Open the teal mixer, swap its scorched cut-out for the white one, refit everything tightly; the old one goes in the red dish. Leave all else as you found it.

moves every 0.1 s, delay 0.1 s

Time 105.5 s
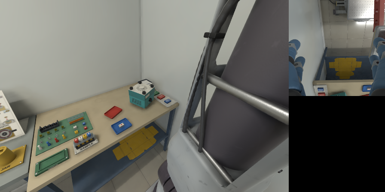C534 R609569298500600500421500439126t518426647i518574647m482574647r482426647e524474269 E463534

hold
R499500504500495500500
R497500510500487500500
R492500519500474500500
R488500528500460500500
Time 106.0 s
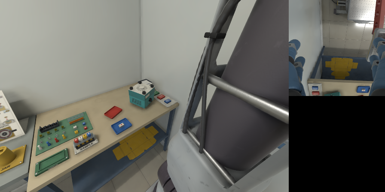C534 R608569301500600500430500429126t518426647i518574647m482574647r482426647e524474269 E463534

R484500535500451500500
R482500537500448500500
R479500536501446500500
R477500535501446501500
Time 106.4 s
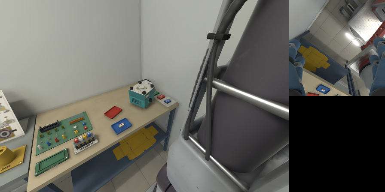C534 R601569316501600499495499400126t518426647i518574647m482574647r482426647e524474269 E463534

R475500533501446501500
R474500533501446500500
R472500531501446500500
R471500530500446501500
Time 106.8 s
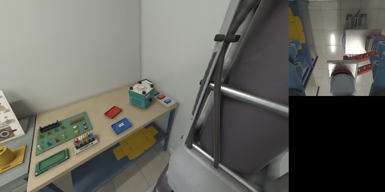C534 R590569331501600500569499428126t518426647i518574647m482574647r482426647e525474269 E463534

R469500528500446501500
R468500526501446501500
R466499524501447501500
R465499523501447500500
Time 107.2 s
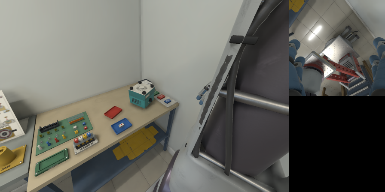C534 R576569342500600500600500500126t518426647i518574647m482574647r482426647e525474269 E463534

R464500521501446500500
R463500519500446501500
R462500517500446501500
R461500515500446501500
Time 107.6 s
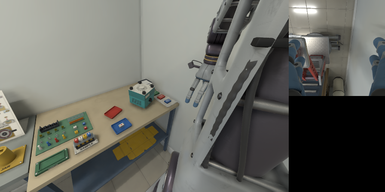C534 R560569351500600500569500572126t518426647i518574647m482574647r482426647e525474269 E463534

R460500513500446501500
R460500512500446501500
R460500509501446501500
R459500507501446501500
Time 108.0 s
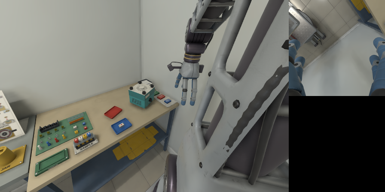C534 R543569357500600500495500600126t518426647i518574647m482574647r482426647e525474269 E463534

R458499504500446500500
R458500503500446500500
R459500500500447501500
R459500498500447501500
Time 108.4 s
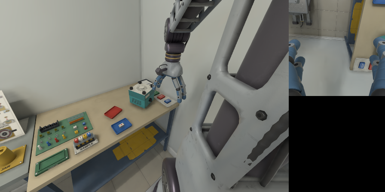C534 R524569359501600500424500565126t518426647i518574647m482574647r482426647e526474269 E463534

R458500496500446501500
R458500494500446501500
R460500492500447501500
R463499491500450500500
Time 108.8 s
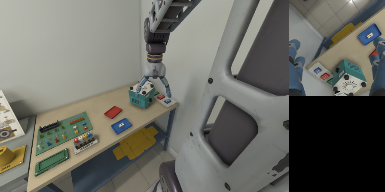C534 R506569356500600500400500491126t518426647i518574647m482574647r482426647e526474269 E463534

R470500492500459500500
R480500493500472501500
R489500496500485501500
hold
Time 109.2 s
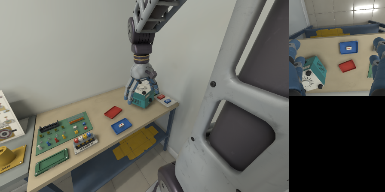C534 R495569353500600500419500442126t518426647i518574647m482574647r482426647e526474269 E463534

hold
hold
hold
B500495500
B500483500
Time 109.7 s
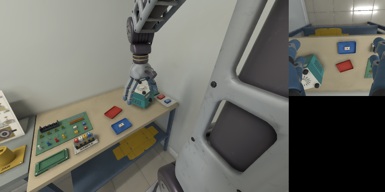C534 R494569353500600500420500440126t518426647i518574647m482574647r482426647e526474269 E463534

B500467500
B500454501
B500446501
B500444501
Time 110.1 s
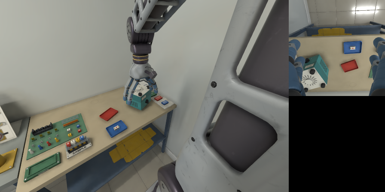C534 R500568352500600500420500440126t518426647i518574647m482574647r482426647e532473268 E463534

B500448501
B500458501
B500473500
B500489500
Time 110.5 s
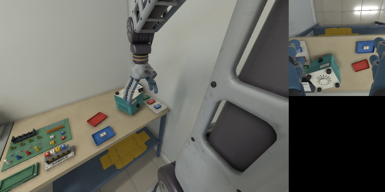C534 R499567353500600500420500440126t518426647i518574647m482574647r482426647e531472269 E463534

hold
hold
hold
hold
